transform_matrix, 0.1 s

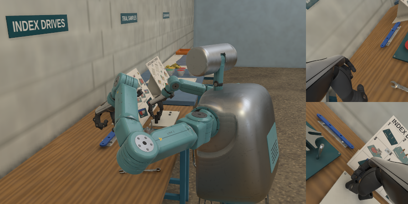R 553 -268 53, 0 0 -100, 95 30 0, 14, tips 15 29 125, 24 57 126, 6 60 126. L 414 341 204, -1 0 -100, -100 -3 1, 27, tips 16 -17 106, 16 -76 108, 6 -43 74. Base. Camera -273 1158 632, 49 -82 -29, -86 -50 -2
right matrix: -0.300 0.954 -0.004 0.553 0.954 0.300 0.001 -0.268 0.002 -0.003 -1.000 0.053; gripper: 0.014; thumb: 0.015 0.029 0.125; index: 0.024 0.057 0.126; middle: 0.006 0.060 0.126
left matrix: 0.029 -1.000 -0.006 0.414 -1.000 -0.029 -0.003 0.341 0.003 0.006 -1.000 0.204; gripper: 0.027; thumb: 0.016 -0.017 0.106; index: 0.016 -0.076 0.108; middle: 0.006 -0.043 0.074
base: 0.000 0.000 0.000

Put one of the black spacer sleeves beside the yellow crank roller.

right matrix: -0.300 0.954 -0.004 0.553 0.954 0.300 0.001 -0.268 0.002 -0.004 -1.000 0.053; gripper: 0.000; thumb: 0.015 0.038 0.122; index: 0.023 0.054 0.124; middle: 0.006 0.057 0.124
left gripper: 0.028; thumb: 0.016 -0.017 0.107; index: 0.016 -0.077 0.108
